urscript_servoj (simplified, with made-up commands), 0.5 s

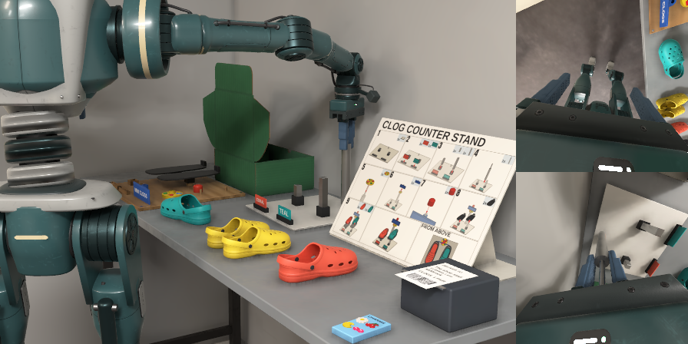R joints 86 69 -107 43 -75 75 -85, 428 -661 971, 0 1 -100, -84 54 0, 25. L joints 107 24 -100 132 -81 77 -75, 271 51 1077, 0 0 -100, 0 -100 0, 110. Torso joints 492. Base. Camera -1431 -455 1294, 98 1 -21, 1 -100 -1
right: servoj([1.5015, 1.2028, -1.8654, 0.7549, -1.3145, 1.3114, -1.4753])
right: rq_move(198)
left: servoj([1.8632, 0.4259, -1.7522, 2.3038, -1.4094, 1.3521, -1.3037])
left: rq_move(0)
set_torso([0.492])
set_base([0.000, 0.000, 0.0000])

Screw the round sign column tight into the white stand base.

right: servoj([1.5324, 1.2033, -1.9217, 0.7620, -1.2869, 1.2969, -1.0691])
right: rq_move(163)
set_base([0.000, 0.000, 0.0001])
